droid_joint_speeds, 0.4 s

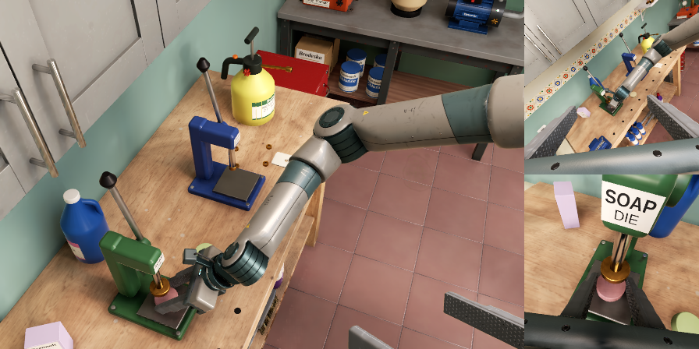R joints 46 42 -71 85 13 -62 -97, 754 -391 55, 64 -29 -71, -41 -91 0, 51. L joints 64 26 -28 138 -101 88 6, 478 2 557, 32 -80 -50, -94 -19 -29, 128. Torso joints 800. Camera 685 183 1031, -17 -66 -73, -97 26 0

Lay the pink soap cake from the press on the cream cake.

[-0.02, 0.08, 0.01, 0.26, -0.01, -0.17, 0.05, 0.68, 0.00, 0.00, 0.00, 0.00, 0.00, 0.00, 0.00, 0.00, 0.000]
